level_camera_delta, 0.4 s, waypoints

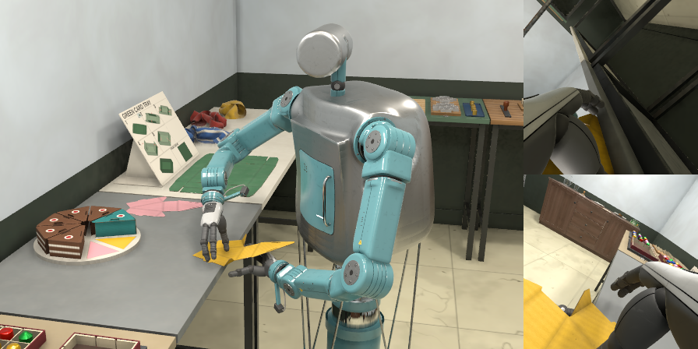R -120 772 1661, 19 94 -28, -30 -21 -93, 96, tips 16 -7 123, 21 106 124, 4 106 125. L -74 823 1702, -97 0 23, -23 3 -97, 96, tips 15 28 114, 21 -121 115, 4 -121 116. Base. Camera 1598, 0 31 95, 100 0 0

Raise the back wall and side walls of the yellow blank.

R501506500498500500499t499500499i500501500m500500500 L492502502499500494500t500500500i500500500m500500500 B500500500
